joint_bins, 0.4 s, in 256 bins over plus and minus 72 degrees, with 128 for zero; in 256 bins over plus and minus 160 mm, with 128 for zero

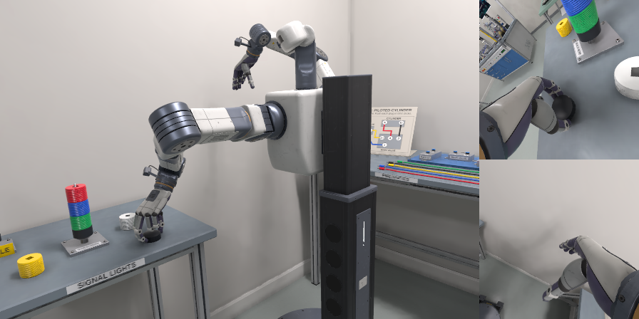R joints 131 27 -79 105 -83 101 -101, 430 -40 1260, 0 0 -100, 100 0 0, 96, tips 15 -12 123, 21 106 124, 4 106 125, -13 107 122, -28 104 102. L joints 71 111 -102 135 47 -92 141, 218 537 837, 0 0 -100, 30 -95 0, 53, tips 15 -11 124, 24 -79 125, 6 -79 126, -10 -40 66, -21 -39 59. Torso joints 647. Base. Camera -720 919 1261, 77 -61 -21, -63 -77 -6

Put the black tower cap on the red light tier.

128 128 128 128 128 128 128 255 128 128 128 128 128 128 128 128 128 128 128 128 128 128 128 128 128 128 128 128 128 128 95 129 119 126 127 131 127 128 131 127 128 128 126 128 128 127 128 128 128 128
